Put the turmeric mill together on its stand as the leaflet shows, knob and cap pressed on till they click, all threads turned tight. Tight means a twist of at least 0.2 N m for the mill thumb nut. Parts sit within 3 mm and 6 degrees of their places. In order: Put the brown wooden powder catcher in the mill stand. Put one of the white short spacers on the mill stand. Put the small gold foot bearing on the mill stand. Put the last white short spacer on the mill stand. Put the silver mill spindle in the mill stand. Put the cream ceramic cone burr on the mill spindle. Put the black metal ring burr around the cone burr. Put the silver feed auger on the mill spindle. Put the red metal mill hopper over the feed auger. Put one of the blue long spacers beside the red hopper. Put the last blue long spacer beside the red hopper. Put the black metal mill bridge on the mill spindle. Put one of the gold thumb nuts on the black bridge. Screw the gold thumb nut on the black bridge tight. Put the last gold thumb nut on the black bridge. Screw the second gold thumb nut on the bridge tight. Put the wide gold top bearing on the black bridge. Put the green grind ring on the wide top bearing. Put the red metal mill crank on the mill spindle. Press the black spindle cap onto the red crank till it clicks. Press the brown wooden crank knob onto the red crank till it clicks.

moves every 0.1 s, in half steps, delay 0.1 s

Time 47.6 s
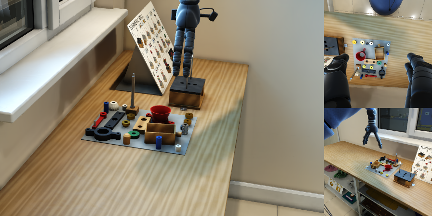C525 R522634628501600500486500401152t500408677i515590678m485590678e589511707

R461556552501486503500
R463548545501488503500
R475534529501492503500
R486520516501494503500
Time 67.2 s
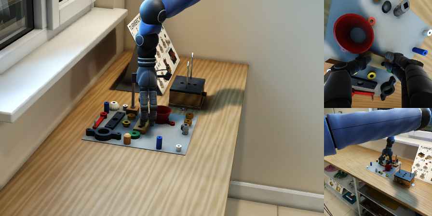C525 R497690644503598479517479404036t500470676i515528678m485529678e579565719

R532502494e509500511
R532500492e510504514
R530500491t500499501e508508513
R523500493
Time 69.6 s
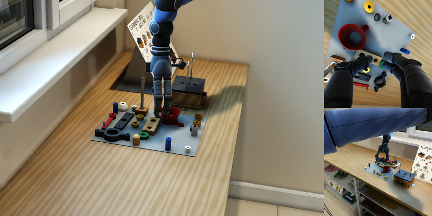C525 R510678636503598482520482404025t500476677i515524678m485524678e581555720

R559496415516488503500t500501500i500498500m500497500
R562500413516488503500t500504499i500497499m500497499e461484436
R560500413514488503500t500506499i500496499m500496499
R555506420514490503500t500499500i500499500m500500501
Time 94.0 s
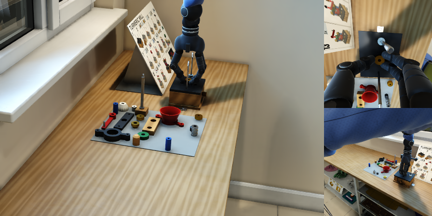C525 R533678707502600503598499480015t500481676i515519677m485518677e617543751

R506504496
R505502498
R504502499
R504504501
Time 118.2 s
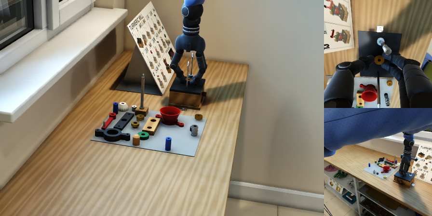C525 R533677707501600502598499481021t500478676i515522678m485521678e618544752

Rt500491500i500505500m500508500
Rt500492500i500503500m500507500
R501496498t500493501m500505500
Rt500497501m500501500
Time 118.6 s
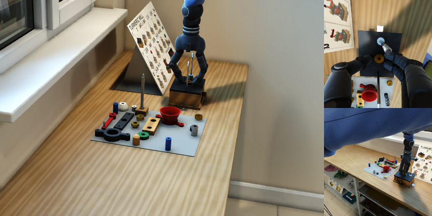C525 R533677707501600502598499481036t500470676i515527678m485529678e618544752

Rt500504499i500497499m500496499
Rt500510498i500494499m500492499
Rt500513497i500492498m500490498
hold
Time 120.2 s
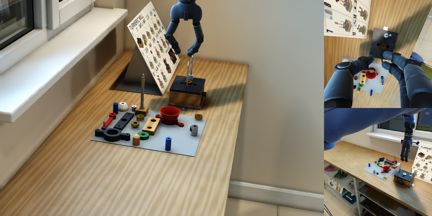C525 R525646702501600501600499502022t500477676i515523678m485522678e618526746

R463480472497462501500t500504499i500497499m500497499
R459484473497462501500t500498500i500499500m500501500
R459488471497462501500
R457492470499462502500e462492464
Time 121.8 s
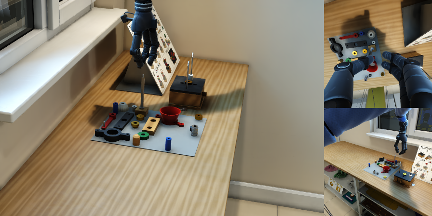C525 R489654680504600497541501591021t500477676i515521678m485521678e585529715

R476544479500470500500e463546472
R479562480e466572488
R482582485499496502500e469578491
R490592492e474570491
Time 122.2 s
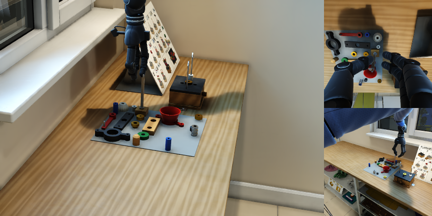C525 R484668676505600497528501596021t500477676i515521678m485521678e578541710

R498584495e477564492
R501562496
R503538497
R503516499
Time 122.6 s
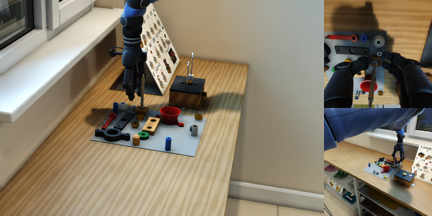C525 R484683676504600497528502596021t500477676i515521678m485521678e575550710

hold
hold
hold
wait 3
R503508499499498496500
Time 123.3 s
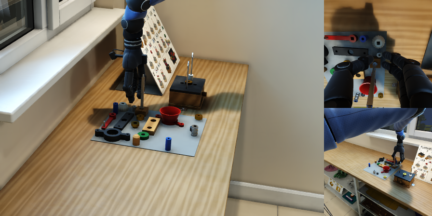C525 R484684676504600497528502596021t500477676i515521678m485521678e576550710

R503520497496498492500
R501532496496500494500
R503534499497500497500
R504532501
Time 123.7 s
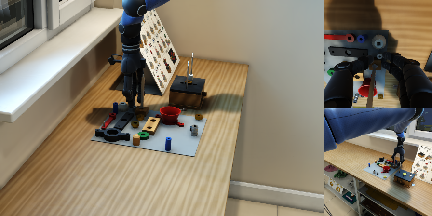C525 R484690676508599494527503596021t500477676i515521678m485521678e573556708

R503524499
hold
R501502496
hold
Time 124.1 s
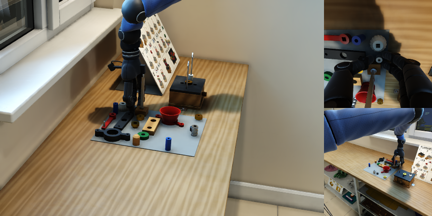C525 R484694676508599494527503596021t500477676i515521678m485521678e573558708

R501498498t500503500i500497500m500497500
Rt500504500i500496500m500496500
hold
Rt500504500i500496500m500496500
Rt500504500i500496500m500501500
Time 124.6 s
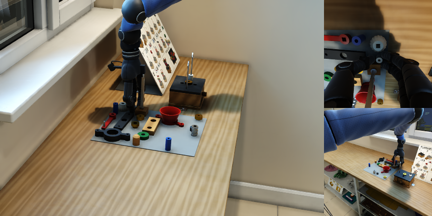C525 R484694676508600494527503596015t500481676i515517677m485518678e573558708

Rt500504500m500501500
Rt500504500i500496500
Rt500504500i500496500
Rt500504500
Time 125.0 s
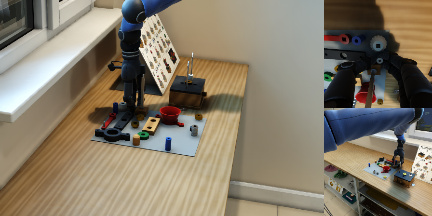C525 R484694676508600494527503596009t500485676i515514678m485519678e573558708

Rt500499500i500496500
Ri500496500
Ri500495500
Rt500501500i500501500
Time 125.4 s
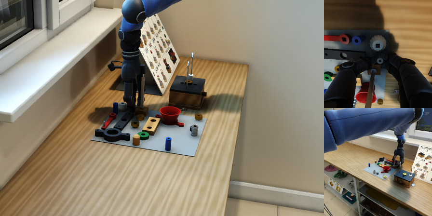C525 R484694676508600494527503596007t500485676i515510678m485520678e573558708

Rt500504499i500499499m500497499
Rt500507497i500497498m500495498
Rt500508497i500496498m500494498
Rm500494498
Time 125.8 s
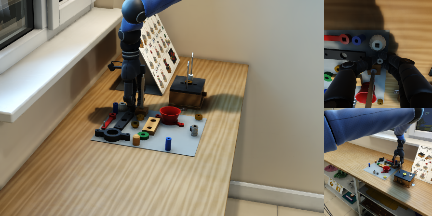C525 R484694676508600494527503596003t500488675i515509677m485519678e573558708

Rt500504498m500494498
Rt500504499m500493498
hold
hold
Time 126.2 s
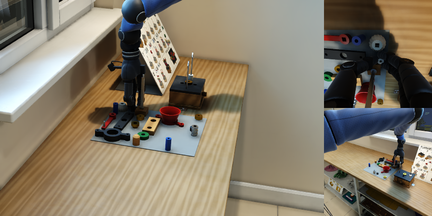C525 R484694676508599494527503596001t500489675i515508676m485518678e573558708

R501484498
R501468498
R501440498
R503416499
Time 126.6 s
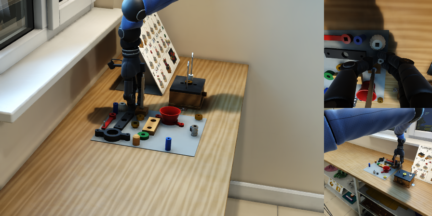C525 R484690676508600494527503596001t500489676i515507676m485518678e574554709

R501398498
R501394496
R507396498
R512400502501502498500
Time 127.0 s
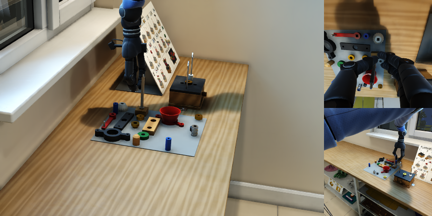C525 R484669676507600494527503596001t500489676i515507676m485518678e578540710

R519420507501508498500
R525444508501516498500
R526462509499526497500
R529472508501534498500
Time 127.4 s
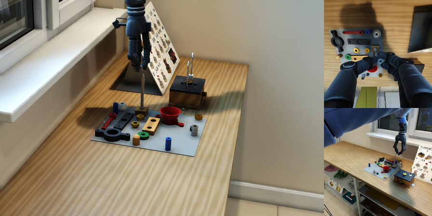C525 R489653678507600494535503594001t500489676i515507676m485518678e584533715

R532480511501538498500
R537484511501536498500
R540488514501536498500
R540490514501538498500
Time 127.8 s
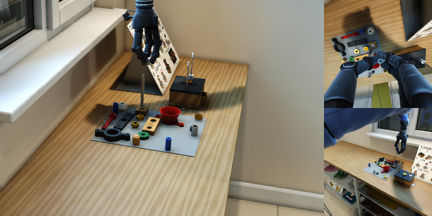C525 R495650680506600493559502581001t500489676i515507676m485518678e591533724

R542492514501538498500
R542492514501536498500
R542492514501536498500e531506534
R542492514501536498500e533502533
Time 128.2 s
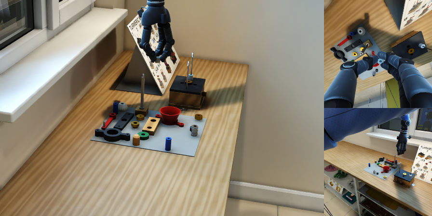C525 R504648684505600491579502561001t500489676i515507676m485518678e599534734

R542490512501536498500e533494528
R542490512501536498500e534484524
R540490514501536498500e535490527
R542492514501536498500e536506531
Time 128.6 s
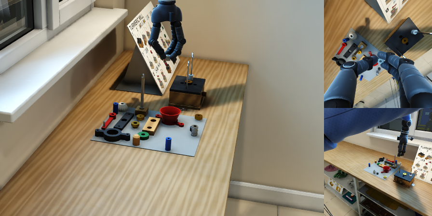C525 R513647688503600491593501537001t500489676i515507676m485518678e607532740

R542492514501538498500e537512534
R542492514501536498500
R540490514501536498500
R540490514501536498500
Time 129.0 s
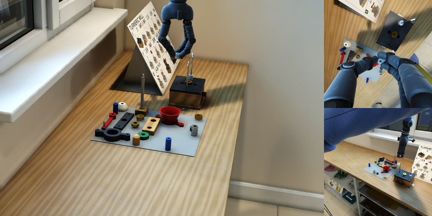C525 R521646691501600490599500510001t500489676i515507676m485518678e616533748

R540492512499536497500
R538494511499534497500
R528504510501524498500
R516510503500514500500
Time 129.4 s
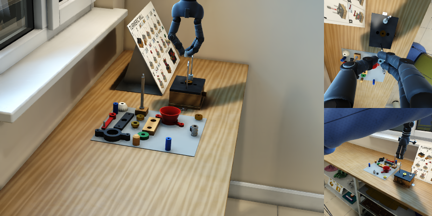C525 R529645694499599490599499484001t500489676i515507676m485518678e624536753

R506508500t500505498i500499500m500492497
R503502497501500498500
hold
hold
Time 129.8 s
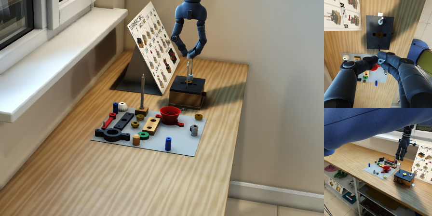C525 R531647695499599490598499481001t500489676i515507677m485518677e624537754

hold
hold
hold
R500506500501500498500
R499516502501500496500
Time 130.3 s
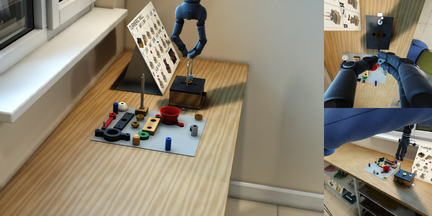C525 R531647695500600490598498481001t500489676i515507677m485518677e624537754

R499520502e489510496
R500516500501500498500e492506497
R501512498
R501512498
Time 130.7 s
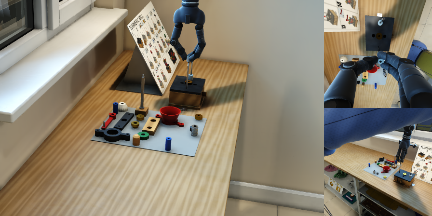C525 R530651696502600490598496481001t500489676i515507677m485518677e622538753

hold
hold
hold
hold
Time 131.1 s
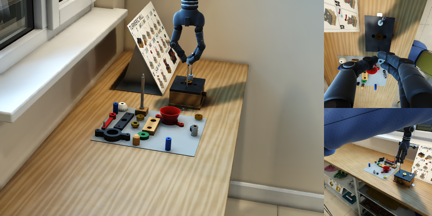C525 R530653696502600491598496481001t500489676i515507677m485518677e621539753

R501506496
R503514497
R503518499
R501516498
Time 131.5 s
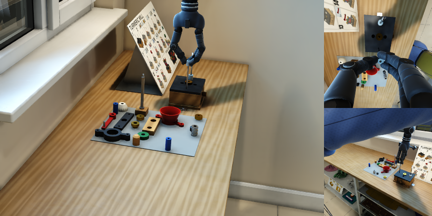C525 R530655696502600490598496481000t500489675i515507677m485518677e621540753

R501510496
hold
hold
R502504501
R504502501
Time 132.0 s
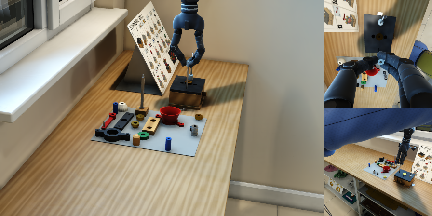C525 R530656696502600490598496481000t500490675i515507676m485517677e621541753

R502502501m500494499
R501498498
R499496497
R499496496
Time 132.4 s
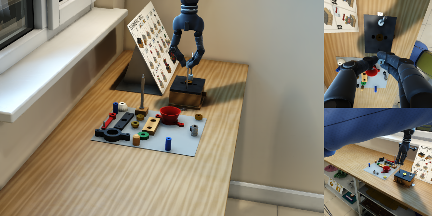C525 R530657696502600490598496481000t500489676i515507677m485517678e621541753

R500496494
hold
R502498494t500502499i500501501m500495498
R504498495
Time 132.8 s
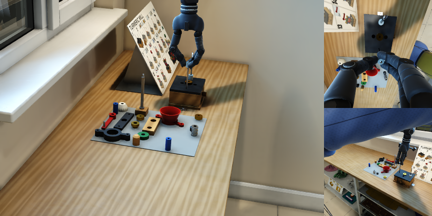C525 R530657696502600491598496481000t500489676i515507677m485518678e621541753

Rt500503499
R506496496t500504498m500494498
Rt500505498i500501500
R505498498t500506498i500501500
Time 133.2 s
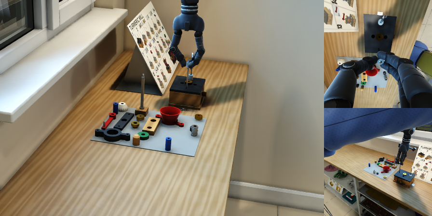C525 R530657696502600491598496481001t500488676i515506677m485517677e621541753

R504498499i500501500
Rm500494498
R502498501
hold
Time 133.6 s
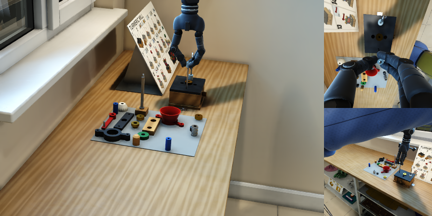C525 R530657696502600491598496481000t500489676i515506677m485517677e621541753

R501498498t500505498m500495498
R501498496m500494498
R501498496t500506497i500499500
hold
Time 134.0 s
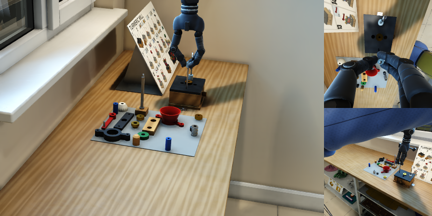C525 R530657696502600491598496481000t500489676i515507677m485517677e621541753

Rt500504498i500500501m500494498
Rt500503499i500501501m500495499
hold
hold
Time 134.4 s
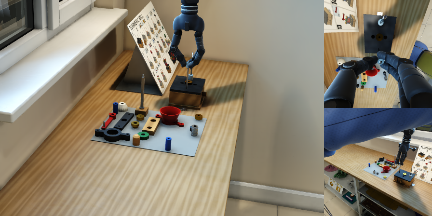C525 R530657696502600491598496481001t500489676i515507677m485517678e621541753

R501506496m500495498
R501518496
R501534498
R503546499e491524501
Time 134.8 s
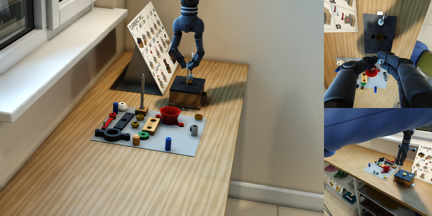C525 R530660696502600491598496481001t500489676i515507677m485517678e620544753

R503552499
R501550496
R501546496
R501536498t500504498i500501500
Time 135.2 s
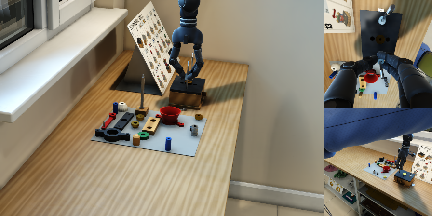C525 R530672696502600491598496481001t500488676i515506677m485517677e618549753

R503524499t500505498m500495498
R503516497t500504499
hold
R501500498t500505498
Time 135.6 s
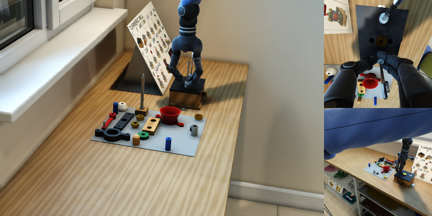C525 R530677696502600490598496481001t500489676i515506677m485517677e617552753

hold
Rt500504498m500496499
Rt500503499m500497499
Rt500501500m500499500
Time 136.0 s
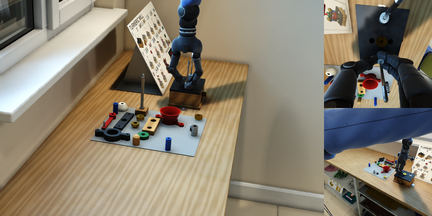C525 R530677696502600491598496481001t500489676i515507677m485517677e617552753

Rt500499500m500501500
Rt500498500i500502500m500502500
Rt500496500i500504500m500503500
Rt500495500i500506500m500504500
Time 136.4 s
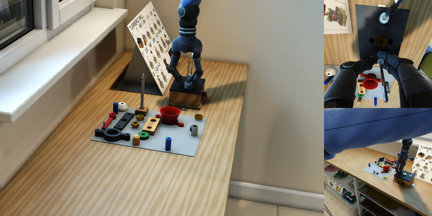C525 R530677696502600491598496481004t500487676i515508677m485520678e617552753

Rt500490500i500514501m500507500
Rt500489500i500515501m500507500
Rt500490501i500509501m500503500
Ri500503501m500498501
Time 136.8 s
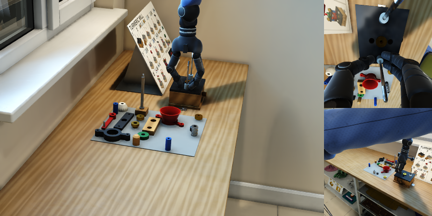C525 R530677696502600491598496481025t500477676i515522678m485526678e617552753

Rt500496501i500499500m500495500
Rm500495500
Rt500498501
Rt500499501
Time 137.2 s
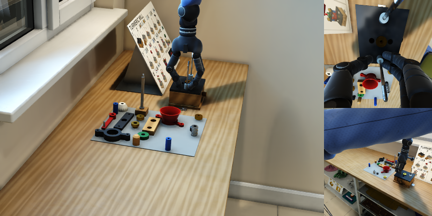C525 R530677696502600491598496481024t500475676i515521678m485521678e617552753

Rt500500501
Rt500500501
Rt500501500
Rt500501500
hold
Rt500501500
R503500497t500502500
R503498497
R503486497t500502500
R501470498t500502500
